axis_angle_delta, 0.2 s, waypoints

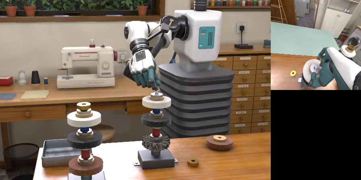R 581 -468 263, 19 35 -92, 88 -48 0, 30, tips 16 16 107, 16 78 108, 7 43 74, -10 40 66, -21 39 60. Base. Camera 1610 -899 551, -92 31 -25, 32 95 0

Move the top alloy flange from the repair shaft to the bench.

position: 0.0 0.0 -2.0; rotation: 0.18 -0.94 -0.30 0.3; gripper: 3.0; thumb: -0.1 -0.1 0.0; index: 0.0 0.1 0.0; middle: 0.0 0.0 0.0; ring: 0.0 0.0 0.0; little: 0.0 0.0 0.0
base: 0.0 0.0 0.0
